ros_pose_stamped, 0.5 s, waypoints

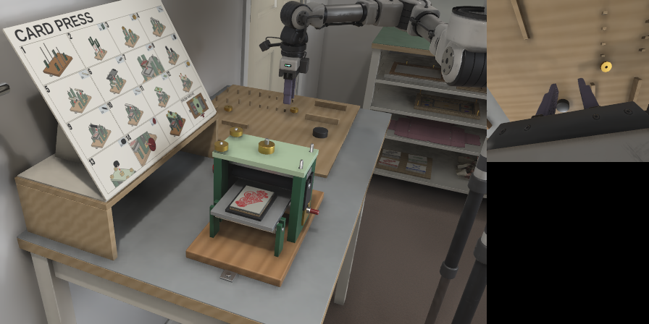R 667 -90 93, 0 0 -100, 9 -100 0, 39. Base. Camera 357 1095 550, 30 -82 -48, -93 -37 4
pose: {position: {x: 0.6671, y: -0.0903, z: 0.0934}, orientation: {x: -0.999, y: -0.043, z: 0.001, w: 0.001}}
gripper: {position: 0.0388}
base: {forward: 0.0000, left: 0.0000, turn_left: 0.000}

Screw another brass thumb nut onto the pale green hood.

pose: {position: {x: 0.6700, y: -0.1854, z: 0.0648}, orientation: {x: -0.986, y: -0.165, z: 0.002, w: -0.001}}
base: {forward: -0.0001, left: -0.0001, turn_left: 0.000}
